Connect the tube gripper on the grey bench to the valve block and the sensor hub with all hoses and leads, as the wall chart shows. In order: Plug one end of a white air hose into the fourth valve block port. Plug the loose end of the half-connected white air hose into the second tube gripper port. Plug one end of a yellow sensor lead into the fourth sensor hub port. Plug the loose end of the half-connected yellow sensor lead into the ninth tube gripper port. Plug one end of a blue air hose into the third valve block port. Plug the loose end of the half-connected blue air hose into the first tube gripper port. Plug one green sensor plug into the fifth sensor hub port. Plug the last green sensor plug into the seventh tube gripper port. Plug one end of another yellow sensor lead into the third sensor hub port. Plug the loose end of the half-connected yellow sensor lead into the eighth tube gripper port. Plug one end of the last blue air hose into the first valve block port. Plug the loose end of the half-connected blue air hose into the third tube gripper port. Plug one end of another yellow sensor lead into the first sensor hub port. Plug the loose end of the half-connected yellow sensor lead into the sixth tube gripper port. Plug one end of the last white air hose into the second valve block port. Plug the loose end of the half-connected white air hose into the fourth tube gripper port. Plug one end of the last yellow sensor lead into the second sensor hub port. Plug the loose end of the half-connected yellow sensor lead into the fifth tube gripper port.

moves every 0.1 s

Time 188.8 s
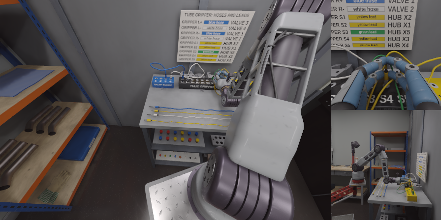C548 R594602422507495600600498492000t518497646i518506646m482511645r482489646e579513337

R500504500
R500508500
R500511501
R500512501
R500513501
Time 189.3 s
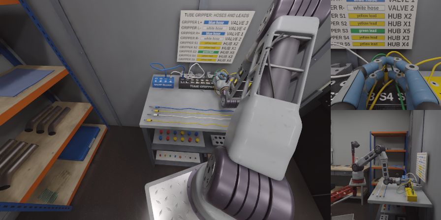C548 R594604422508494600600497492000t518497646i518506646m482511645r482489646e579516339

R500514500
R500511501
hold
R500510501
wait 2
R500506501
R500502501
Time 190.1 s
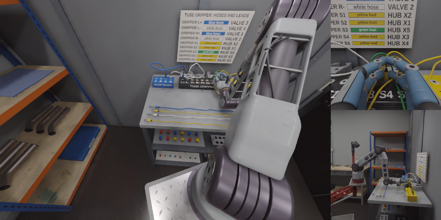C548 R594605422508494600600498492000t518497646i518506646m482511645r482489646e580516339

R500500501
R500498501
R500498501
R500498501
hold
hold
